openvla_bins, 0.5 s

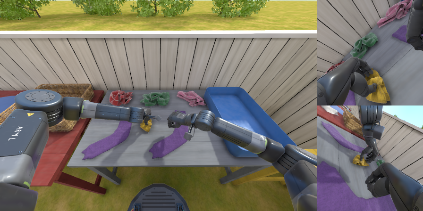R 73 122 628, -19 57 80, -76 -60 25, 0, tips 12 44 121, 21 50 126, 4 51 126, -13 51 122, -28 53 109. L -71 100 699, 0 67 74, -17 73 -66, 29, tips 15 -23 124, 21 -66 125, 4 -67 125, -12 -67 121, -28 -69 109. Base. Head 0 43. Camera 1385, 0 -70 -71

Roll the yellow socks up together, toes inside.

128 128 128 128 128 128 0 128 128 128 128 128 128 128 128 128 128 128 128 128 128 128 127 122 113 139 145 140 65 128 126 128 128 128 128 128 128 128 128 128 128 128 128 128 128 128 128 128 128
